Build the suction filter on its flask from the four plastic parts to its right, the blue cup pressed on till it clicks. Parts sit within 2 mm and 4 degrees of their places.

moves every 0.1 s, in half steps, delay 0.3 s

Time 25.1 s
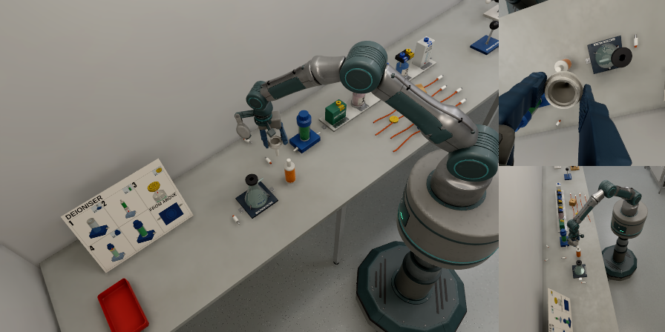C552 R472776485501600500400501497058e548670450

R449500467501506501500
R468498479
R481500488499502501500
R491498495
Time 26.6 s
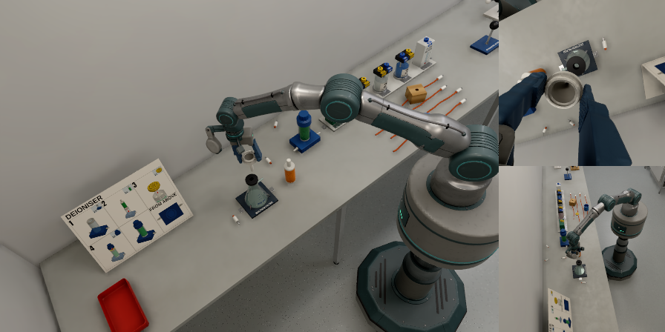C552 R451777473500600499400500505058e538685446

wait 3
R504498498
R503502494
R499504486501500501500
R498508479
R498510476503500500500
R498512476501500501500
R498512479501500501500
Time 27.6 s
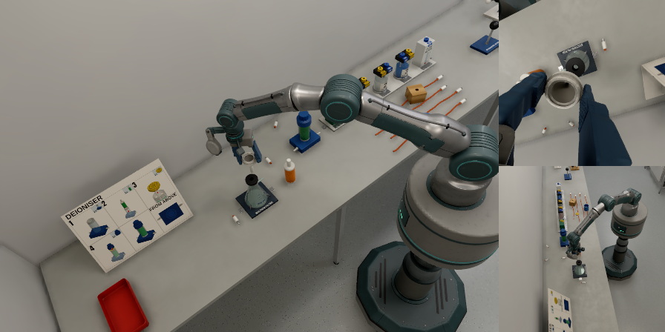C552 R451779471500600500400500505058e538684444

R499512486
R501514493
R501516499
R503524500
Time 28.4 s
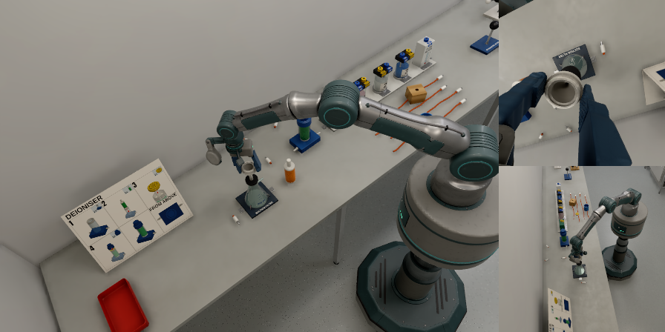C552 R449787467499600501400499505058e536688442

R504528498
R503514500
hold
hold
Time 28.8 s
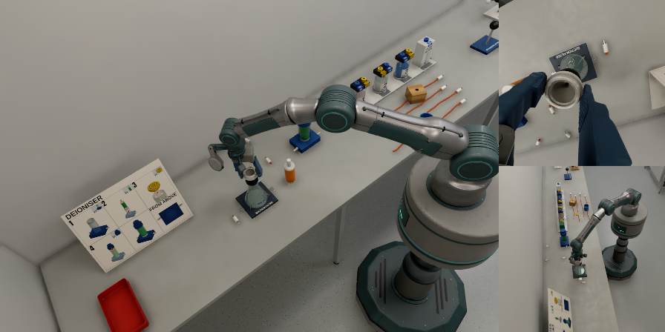C552 R449795467499600502400499505058e535692443

R503500500500500500513
hold
R504498498
hold
hold
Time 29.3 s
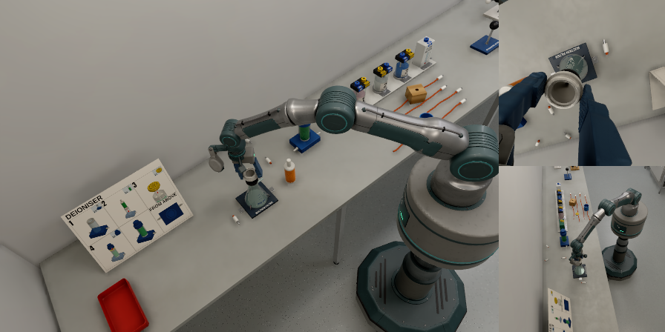C552 R449795467499600502400499505059e534693443

hold
hold
hold
R500482500
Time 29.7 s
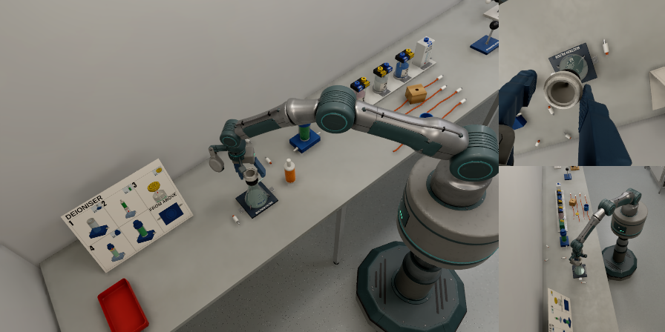C552 R449795467499600502400499505071e535692443

R500464500
R509442505
R525432512
R556444530499500501500
R585468546500500503497
R600490557
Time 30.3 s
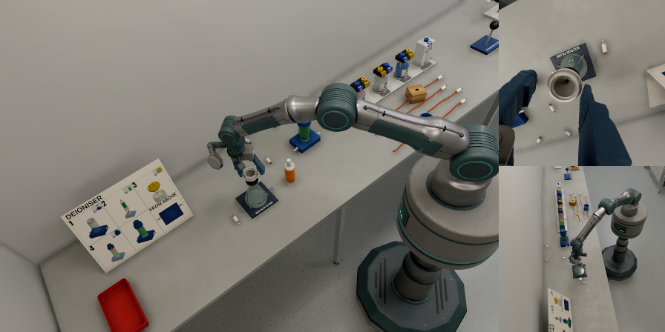C552 R450788468499600502400499505071e537685443

R601500558
R601510558500502500500
R601514556
R601516556499500501500
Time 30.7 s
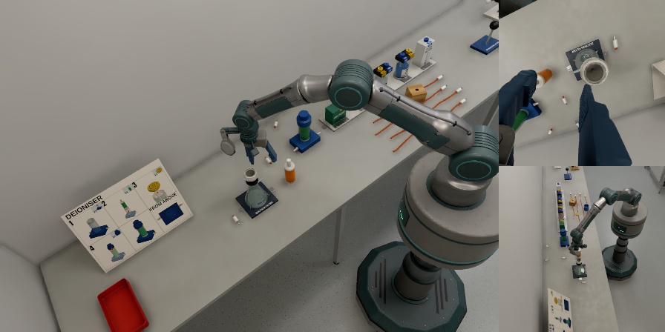C552 R467782478497600502400497504068e548669448

R601516556
R601518556501500501497
R600520554
R597522554501500501500
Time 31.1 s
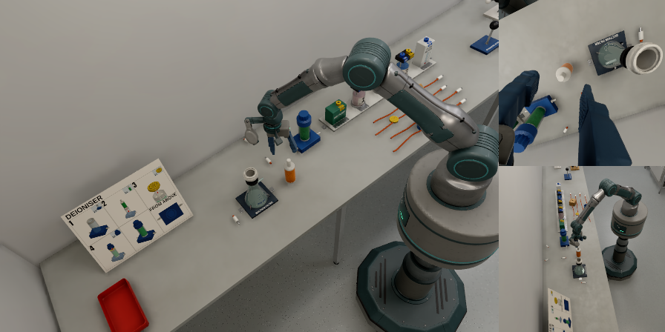C552 R488786489495600501400495505068e558661455

R597524554
R600524554
R600524554501500501500
R598526553
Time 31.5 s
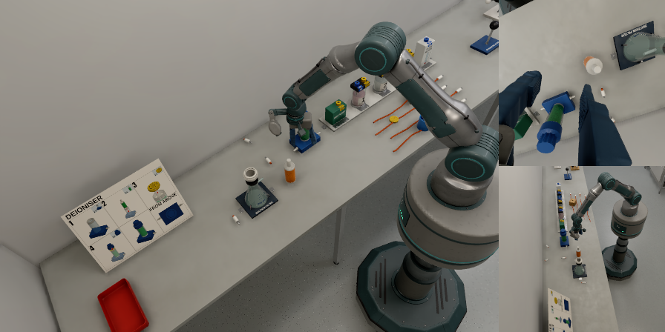C552 R508791501494600501400494505065e567657463

R598526553501500501497
R597528554
R597528554500500500500
R598528553500502500500
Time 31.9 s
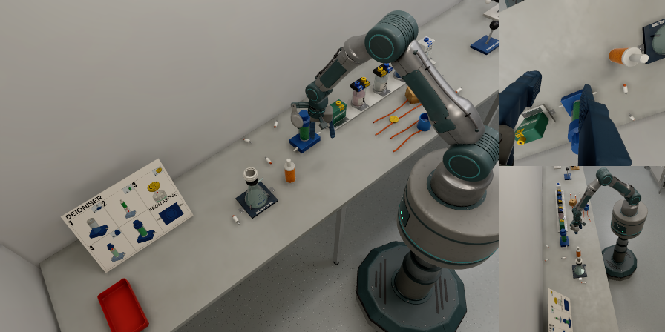C552 R529797513492600501400492504065e575656472

R598528553501502501500
R597528554501500501500
R597530551501500501500
R595532553501500501500
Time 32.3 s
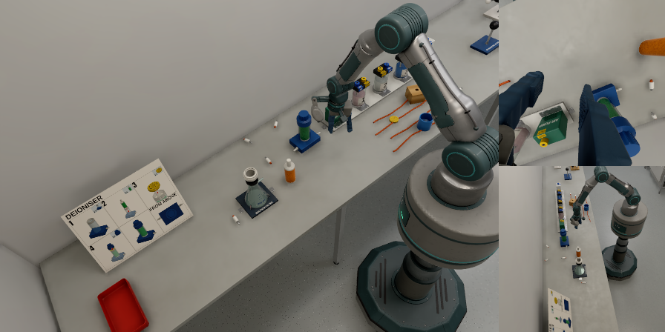C552 R549803524491600501401491505062e585659482

R595534553
R595536553501500501500
R595536553
R595536553501500501500
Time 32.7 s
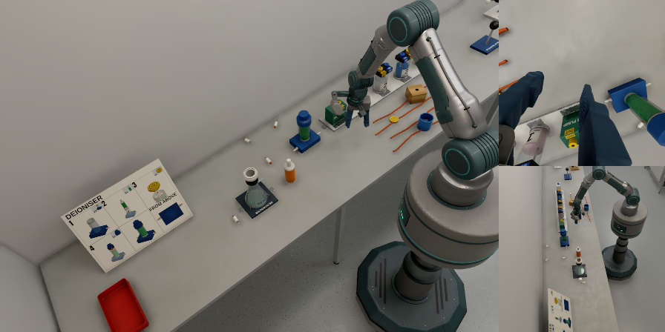C552 R569810535489599501401489505062e596664493

R595534553
R595534550
R594532549501500501500
R590530547
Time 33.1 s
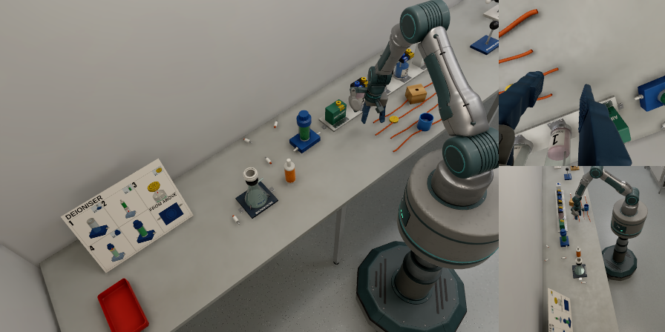C552 R588818547488599501401488504062e609672502

R581528545
R566522534500502500500
R552516526
R536510517
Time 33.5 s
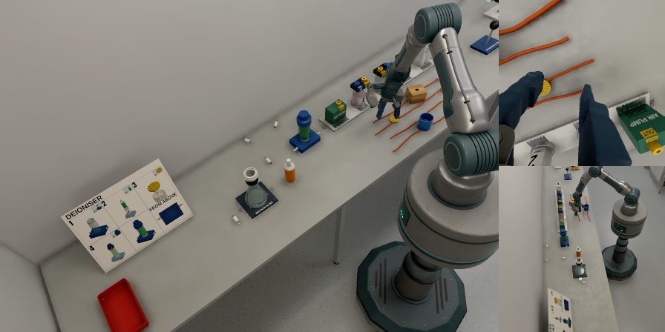C552 R608825557487599501401487504062e621680509

R520506511
R510502504
R504498501501500501500
hold
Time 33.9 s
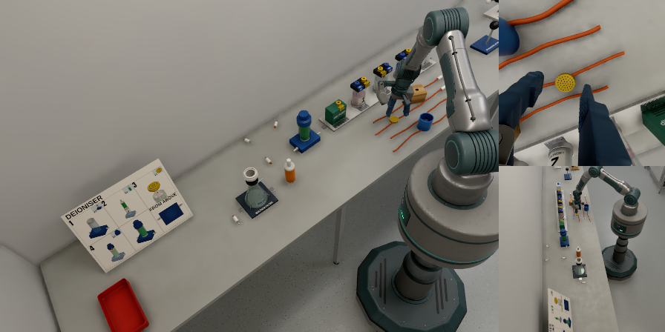C552 R617829562486599501401486505062e626685511

hold
hold
hold
hold
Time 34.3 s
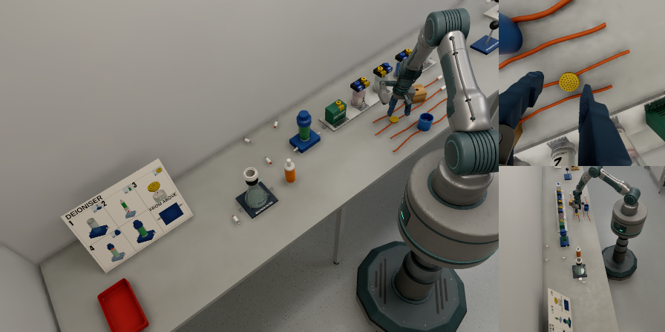C552 R618829563486599501401486505062e627685511

R500496497
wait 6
R499512499500500500497
R497528500500500500495
R499540501
R501540501500500500495
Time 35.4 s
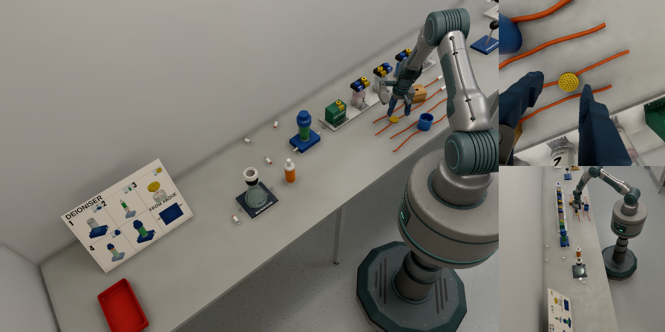C552 R618829563486599501401486505062e627685512

R506530500
R507518498
R506508497
hold
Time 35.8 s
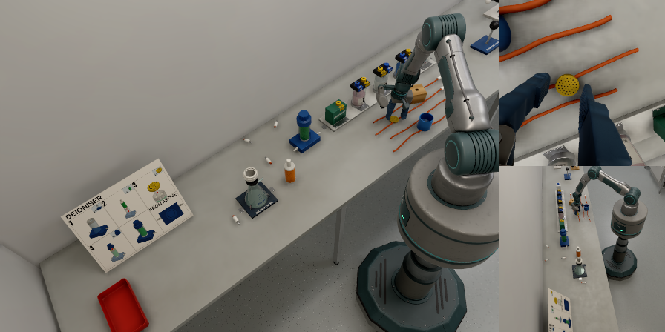C552 R617838564486599501401486505052e626693514

hold
hold
R501496499500500500484
hold
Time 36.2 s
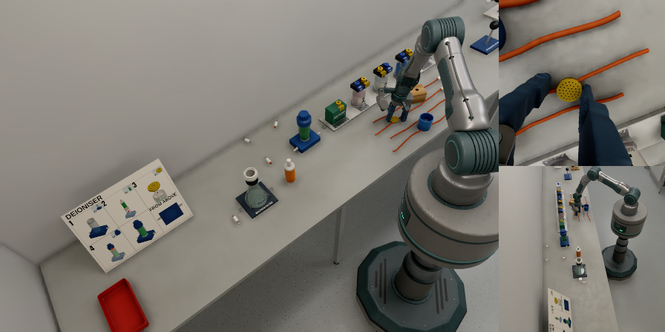C552 R618840564486599501401486505052e627694515

hold
hold
hold
hold
R500498497500500500496
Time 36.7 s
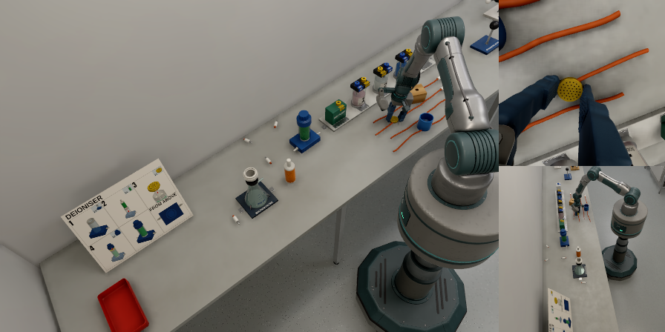C552 R618840564486599501401486505039e627694515

hold
hold
hold
R494482495
R484466488
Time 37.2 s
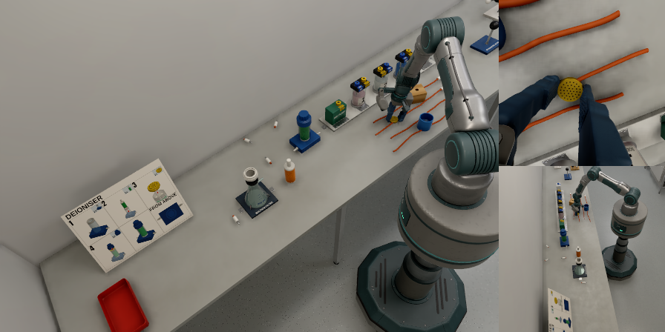C552 R618840564486599501401486505039e627694515

R457456473500502500500
R430458457500504500500
R412460448500504500500
R409460446500504500500
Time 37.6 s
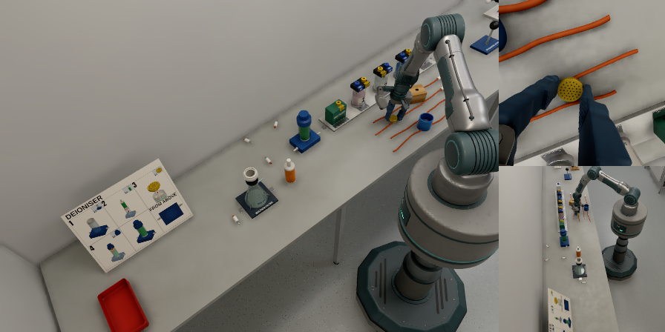C552 R614835561486599501401486506039e624688513

R409462446499504501500
R407462447499504501500
R407464447499504501500
R406464446499504501500
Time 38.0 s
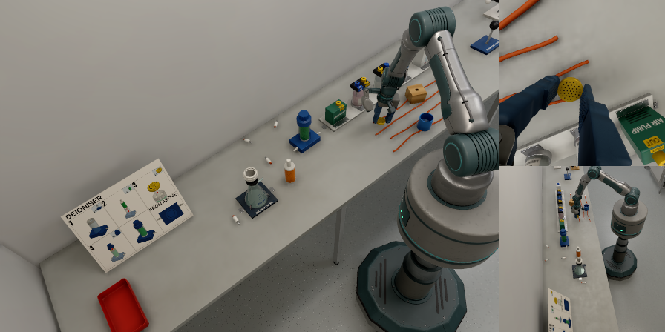C552 R595827551487599502401487509039e611678507

R409464446500504503500
R407462447501504501500
R409464446500506500500
R406464446
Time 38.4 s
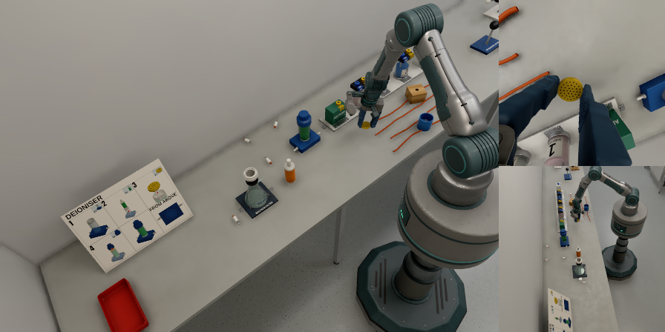C552 R575820541487599502402487512039e598671499

R406464446499504501500
R407464447499504501500
R407464447499504501500
R407462447500504503500
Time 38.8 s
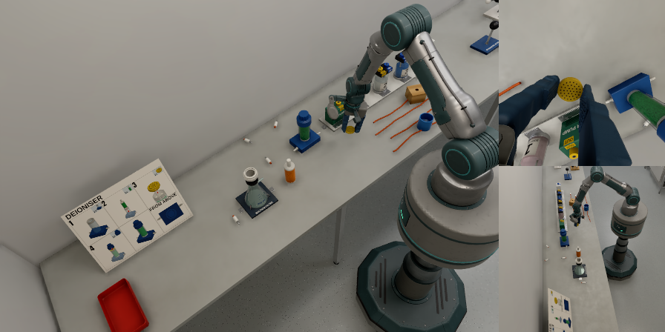C552 R555813530487599503402487515039e586665489

R406462446500504503500
R407462444499504501500
R407464444499504501500
R407464447499506501500
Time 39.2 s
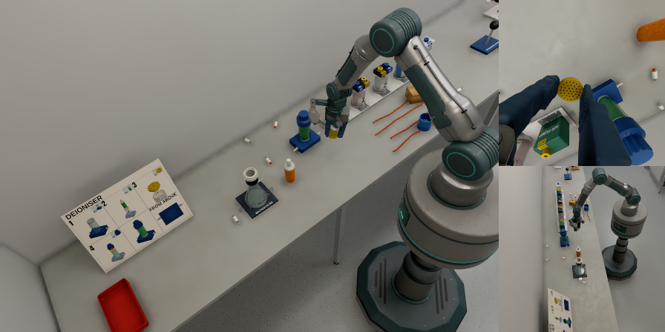C552 R535806519487599503403486519039e576661478

R407462447
R407462447500504500500
R409462446501504501500
R409462446500504503500
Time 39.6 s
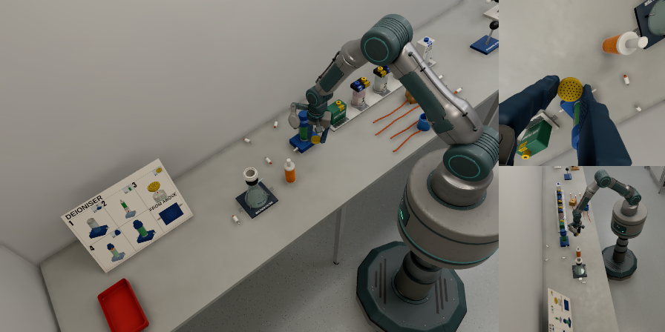C552 R515799509487599503403487522039e568659468

R409460446499504501500
R407462447499504501500
R407462447499504501500
R407460447500504503500
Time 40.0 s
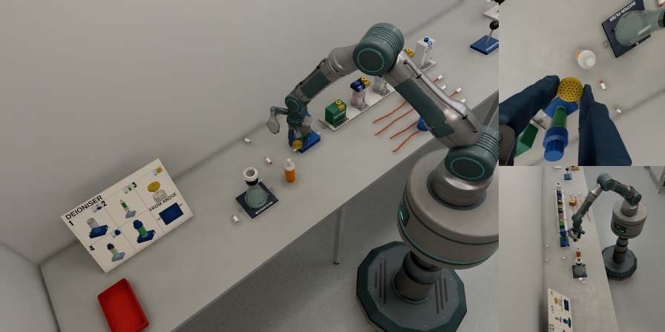C552 R496791498487599504404487525039e561660459

R409460446501504501500
R410464447500504500500
R416472449499504501500
R423480456499504501500
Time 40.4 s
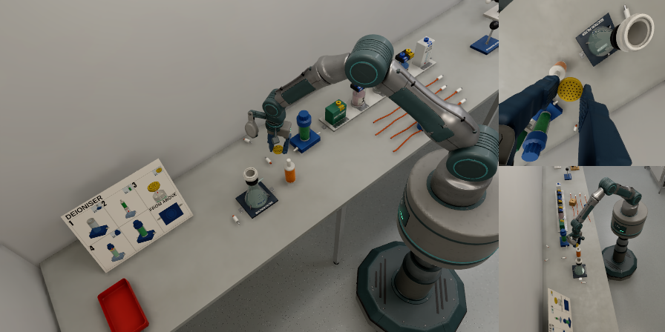C552 R476784488487599504405487528039e554663452

R436490463
R452496469501502501500
R471500478
R484498488
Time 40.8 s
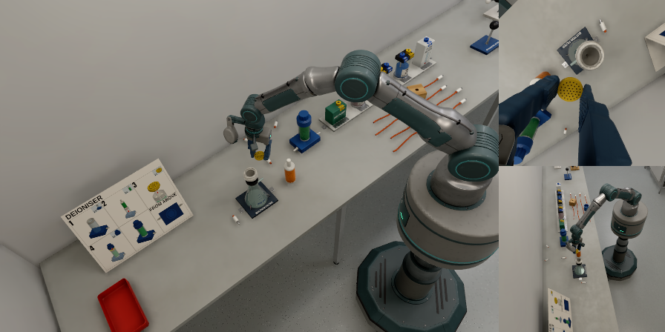C552 R459780479488599504406487531039e547670447

R493496496499500501500
R497496497
hold
hold
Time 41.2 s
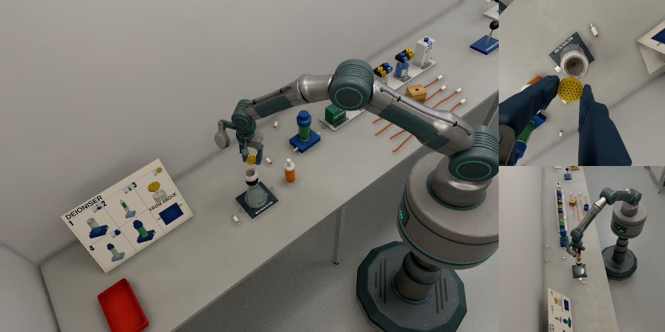C552 R455780476487599505406487531039e544673445

hold
hold
hold
R506498500
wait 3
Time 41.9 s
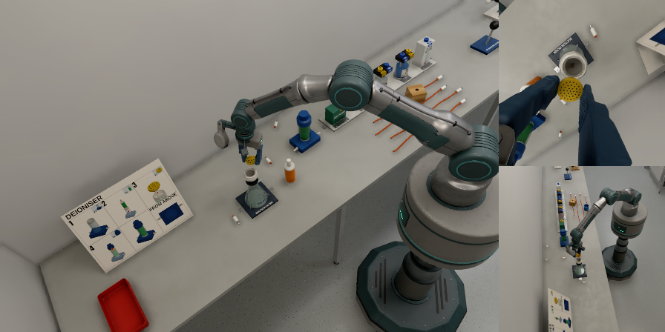C552 R454780476487599504406487532039e544673445

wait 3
R501500496
R500502492
R495508485500500497500
R493514478498500493500
R493520472497500492500
